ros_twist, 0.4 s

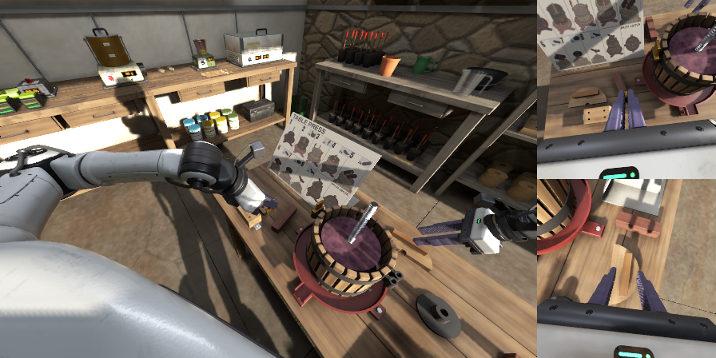R 610 -297 80, 17 45 -88, 94 -35 0, 44. L 438 160 213, 50 -28 -82, -49 -87 0, 7. Base. Camera 144 34 616, 65 30 -70, 42 -91 0

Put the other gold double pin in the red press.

right_twist: {linear: {x: 0.000, y: 0.000, z: 0.000}, angular: {x: 0.00, y: 0.00, z: 0.00}}
right_gripper: {position: 0.044}
left_twist: {linear: {x: -0.059, y: -0.185, z: 0.116}, angular: {x: 0.00, y: 0.00, z: 0.00}}
left_gripper: {position: 0.000}
cmd_vel: {linear: {x: 0.000, y: 0.000}, angular: {z: 0.000}}
